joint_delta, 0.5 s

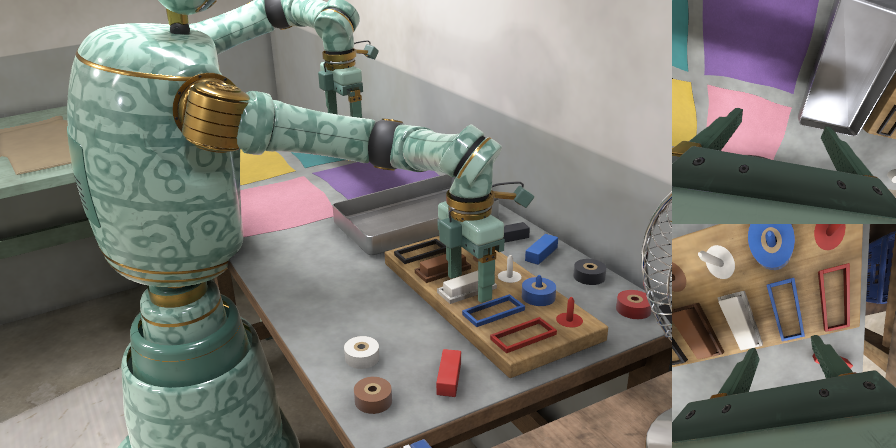R joints 81 3 78 100 59 134 32, 372 -571 94, 0 -1 -100, 0 -100 1, 73. L joints 114 7 -89 100 -112 110 -122, 410 -37 200, 0 0 -100, 0 -100 0, 110. Torso joints 253. Base. Camera -166 -1363 689, 33 83 -45, 91 -41 -8

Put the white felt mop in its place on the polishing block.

R515523595689492447295504 L500500500500500500500500 B500500500
